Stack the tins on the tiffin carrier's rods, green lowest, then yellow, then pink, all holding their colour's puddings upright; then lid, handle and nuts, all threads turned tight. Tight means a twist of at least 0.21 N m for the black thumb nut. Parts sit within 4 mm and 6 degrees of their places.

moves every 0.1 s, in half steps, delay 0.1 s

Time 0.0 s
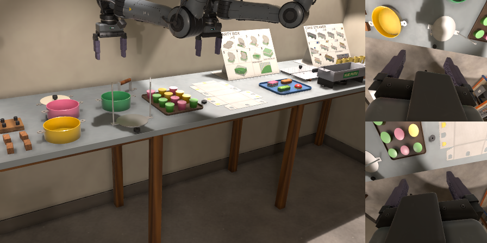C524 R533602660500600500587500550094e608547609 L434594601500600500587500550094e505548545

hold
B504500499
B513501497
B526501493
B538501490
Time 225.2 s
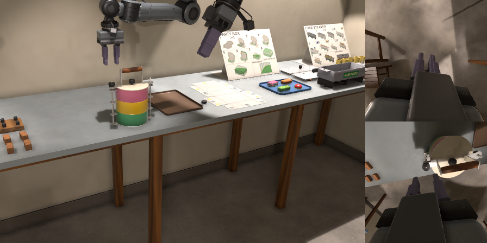C524 R433602609499600500588500548035e507555659 L515562494458583462478532592015e604485476

Re499500499
R500500500
hold
hold
B500507494
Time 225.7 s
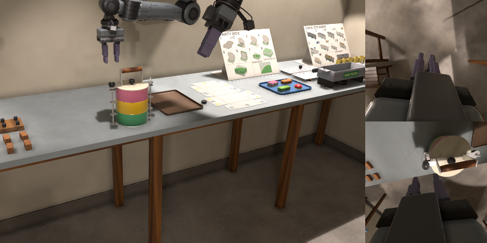C524 R433601609500600500588500548035e507555659 L515562494458583462478532592015e603485476

B501519484
B502532472
B503544463
B504553455
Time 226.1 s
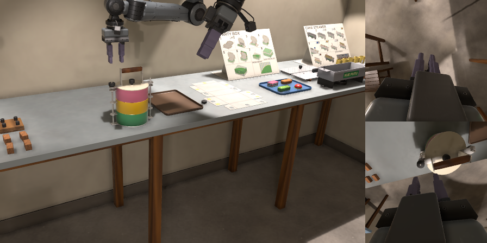C524 R439601609500600500591500542035e514555655 L514562489456583465484532594015e602485468

B505558450
B506560448
B506560448
B505557451
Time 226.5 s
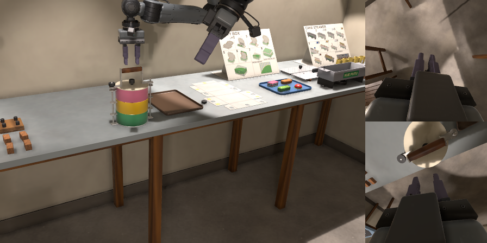C524 R455601605500600500596500528035e536555640 L512562475451583472499532595015e595485442

B504550456
B503541464
B502529474
B501517485
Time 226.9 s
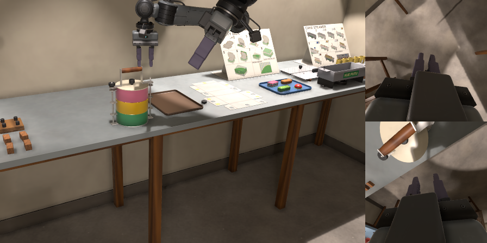C524 R468601599500600500599500515035e554555623 L507562463448583478511532594015e585485419

hold
hold
hold
hold
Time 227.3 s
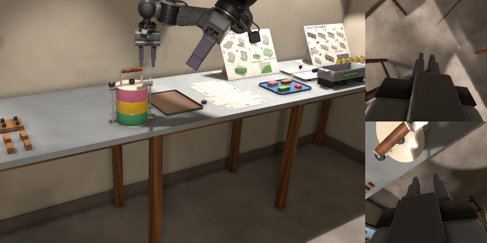C524 R469601599500600501599500514035e557555620 L507562463448583479512531594015e583485415

hold
hold
R504490520500498500511
R508486544
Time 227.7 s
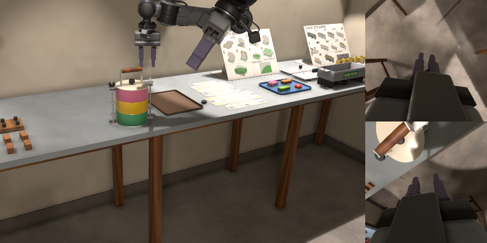C524 R470601600500600500599500514035e557555620 L507562462448583479512532594015e583485415

R512502575500494500500
R515524601500490500500
R520540614500488500500
R519546616500486500500
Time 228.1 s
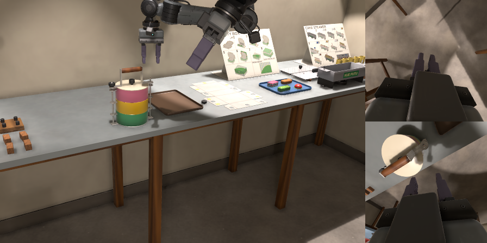C524 R472603618500600500598500520046e562555617 L507562462448583479512532594015e583485415

R517550615502484501500
R517554615503482499500
R520556614503482499500
R523556613502482501500
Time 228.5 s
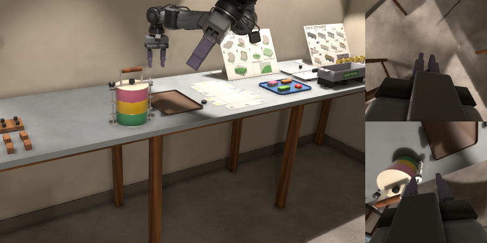C524 R477614643500600500595500532046e561555609 L507562462448583479512532594015e583485415

R529558610502482501500
R532558607502480501500
R543560603502480501500
R556560596502482501500
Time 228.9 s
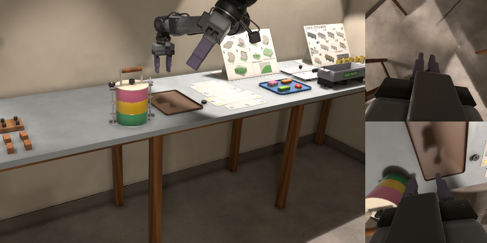C524 R483627667500600500589500545046e552556608 L507562462448583479512532594015e583485415

R572562582500482500500
R587558564500482500500
R601552536502482501500
R613546510502482501500e551498491
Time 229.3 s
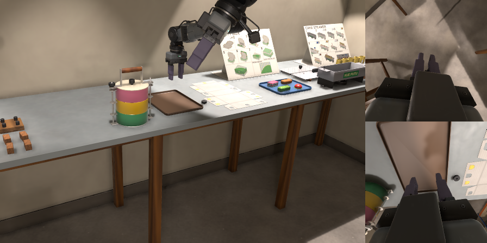C524 R500640684500600500582500557046e550556614 L507562463448583479512531594015e583485415

R617544492501482498500e557494483
R613540486501484498500e553492479
R595540484500488500500e544492483
R575542488500492500500
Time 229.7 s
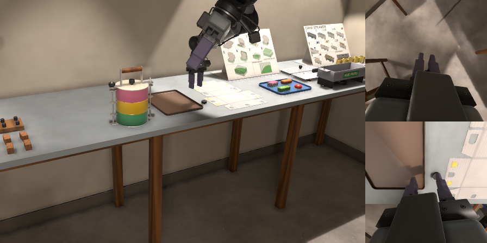C524 R525650682500600500574500567046e561555611 L507562462448583479512532594015e583485415

R547536494502494501500
R527530495
R511518496500498500500
hold
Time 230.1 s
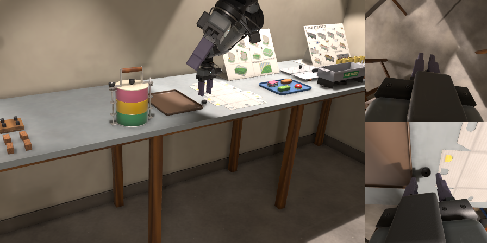C524 R535657681500600501571500570046e566554611 L507562462448583479512532594015e583485415

hold
R500500500
R500502500
R499512502
R499526502
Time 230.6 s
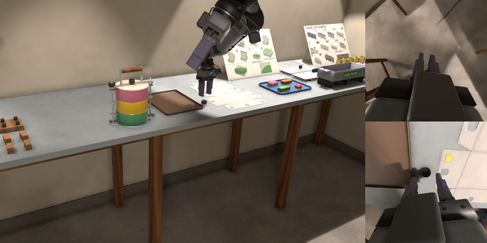C524 R535658681500600501571500571046e566554612 L507562462448583479512532594015e583485415

R499538502
R499544502
R499536502
R500524500
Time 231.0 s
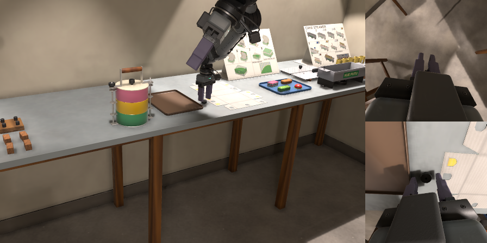C524 R535666681500600501571500571046e564555617 L507562462448583479512532594015e583485415

hold
hold
hold
R500500500500500500460
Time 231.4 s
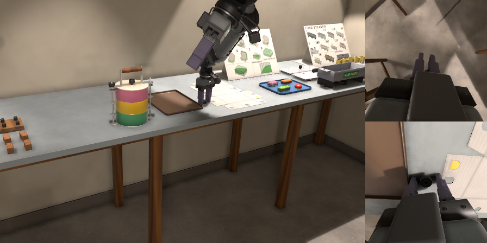C524 R535669681500600501571500571046e563555619 L507562462448583479512532594015e583485415

R500500500500500500460
R500500500500500500460
hold
R500500500500500500463
hold
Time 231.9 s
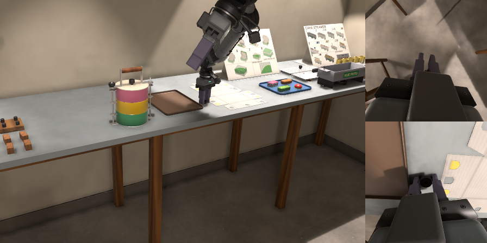C524 R535669681500600501571500571027e563555619 L507562462448583479512532594015e583485415

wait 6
R497500501
hold
hold
hold
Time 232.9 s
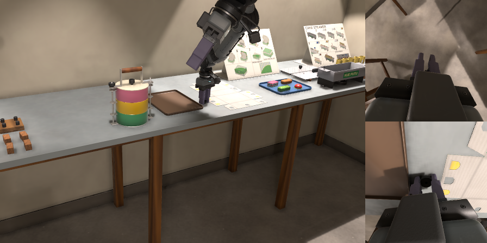C524 R534669681500600501571500571026e563555619 L507562462448583479512532594015e583485415

R497478501
R491454500
R459438498
R419432496
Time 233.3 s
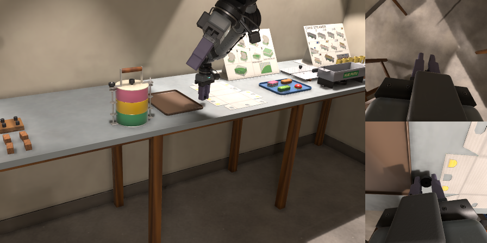C524 R533662681500600501571499571026e564555616 L507562462448583479512532594015e583485415

R394430498
R392434499
R390434493
R391434487
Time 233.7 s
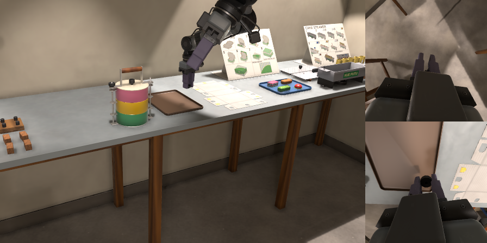C524 R510647681500600501571500571026e559555613 L507562462448583479512532594015e583485415

R398432473
R405430458
R415428441
R429430427
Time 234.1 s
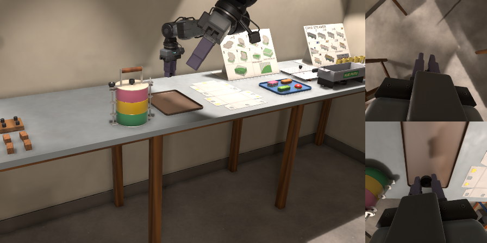C524 R488631673500600501571499571026e552556612 L507562462448583479512532594015e583485415

R444432413
R456434403
R463440398
R469444398
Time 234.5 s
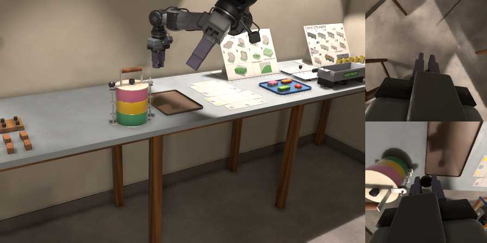C524 R476616653500600501571499571026e555556608 L507562462448583479512532594015e583485415

R475452410
R480464426
R484476446
R489488463
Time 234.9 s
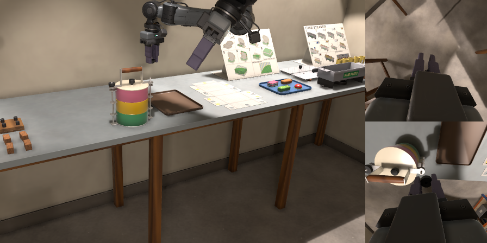C524 R471606634500600501571499571026e558556609 L507562462448583479512532594015e583485415

R494496481
hold
hold
hold
R503512499
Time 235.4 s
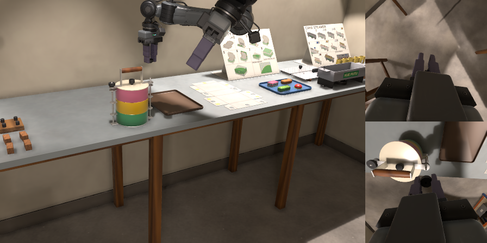C524 R470605631500600501571500571026e558556610 L507562462448583479512532594015e583485415

R504526497
R502542496
R501550498
R502548501
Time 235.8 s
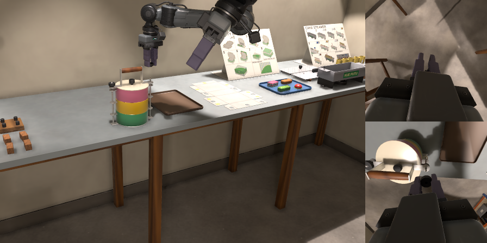C524 R470611630500600501571500571026e559555610 L507562462448583479512532594015e583485415

R502540501
R500528500
R498516499
R500506500
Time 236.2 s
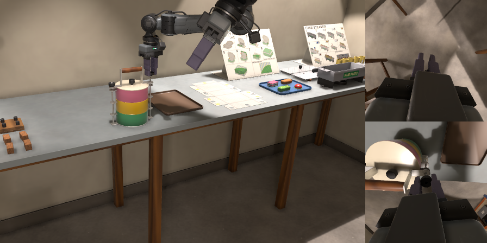C524 R471620630500600501571500571026e559556610 L507562462448583479512532594015e583485415

R499502502
hold
hold
hold
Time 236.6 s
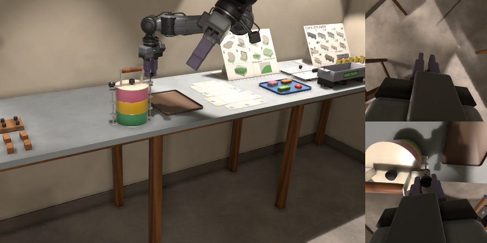C524 R470621631500600501571500571026e558556610 L507562462448583479512532594015e583485415

R501502498498500499500
hold
R501504498
R500506500
R500510500
